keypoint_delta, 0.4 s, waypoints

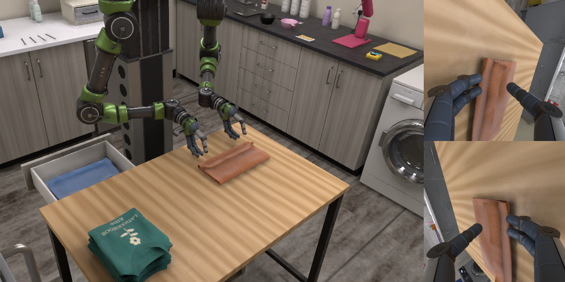R 6 964 1358, 47 70 -54, -46 71 53, 39, tips 0 -28 145, 12 27 147, -12 27 147. L 174 966 1509, 54 70 -46, 53 -71 -46, 39, tips 0 29 145, 12 -28 146, -12 -28 146. Base. Camera 1851, 3 56 83, 100 -5 0

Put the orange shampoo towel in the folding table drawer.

R553453423441589572425536587t500499500i500500500m500500500 L576452438426589560407534572t500500500i500500500m500500500 B500500500
